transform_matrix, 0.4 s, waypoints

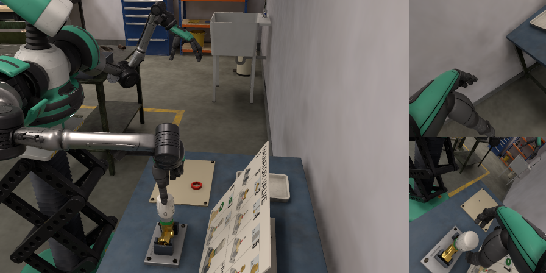R 481 -324 180, -1 0 -100, -24 97 0, 61, tips 14 9 124, 24 85 125, 6 84 125, -10 41 62, -22 40 56. L 420 423 299, 0 0 -100, -100 0 0, 96, tips 15 12 123, 21 -106 124, 4 -106 125, -13 -107 122, -28 -104 102. Base. Camera 666 -1027 726, -10 87 -48, 99 11 0
right matrix: -0.971 -0.238 -0.009 0.481 -0.238 0.971 0.000 -0.324 0.008 0.002 -1.000 0.180; gripper: 0.061; thumb: 0.014 0.009 0.124; index: 0.024 0.085 0.125; middle: 0.006 0.084 0.125; ring: -0.010 0.041 0.062; little: -0.022 0.040 0.056
left matrix: 0.000 -1.000 0.000 0.420 -1.000 0.000 0.000 0.423 0.000 0.000 -1.000 0.299; gripper: 0.096; thumb: 0.015 0.012 0.123; index: 0.021 -0.106 0.124; middle: 0.004 -0.106 0.125; ring: -0.013 -0.107 0.122; little: -0.028 -0.104 0.102
base: 0.000 0.000 0.000

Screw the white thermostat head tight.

right matrix: -0.778 -0.628 -0.007 0.456 -0.628 0.778 -0.005 -0.324 0.008 0.000 -1.000 0.222; gripper: 0.060; thumb: 0.015 0.009 0.124; ring: -0.010 0.041 0.065; little: -0.022 0.040 0.058
left matrix: 0.000 -1.000 0.000 0.420 -1.000 0.000 0.000 0.424 0.000 0.000 -1.000 0.299
